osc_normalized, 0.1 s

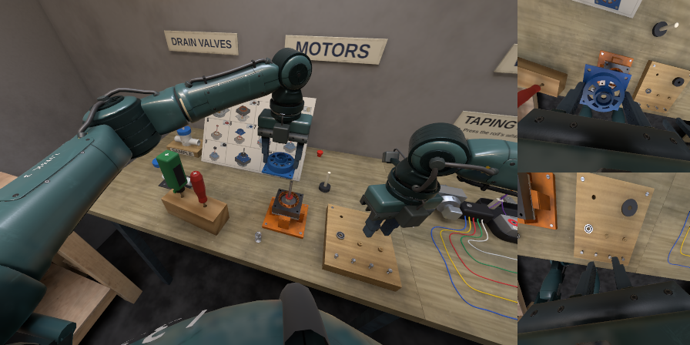R 383 -199 146, 0 0 -100, 27 -96 0, 30. L 505 24 213, 0 1 -100, -14 -99 -1, 67. Base. Head 10 41. Camera 112 14 512, 74 13 -66, 17 -99 0

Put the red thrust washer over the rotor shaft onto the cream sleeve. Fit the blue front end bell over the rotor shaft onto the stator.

[-0.053, -0.088, -0.084, -0.001, -0.012, 0.090, 0.46, -0.006, -0.050, -0.034, 0.005, 0.003, -0.001, -0.05, 0.000, 0.000, 0.000, 0.000, 0.000]
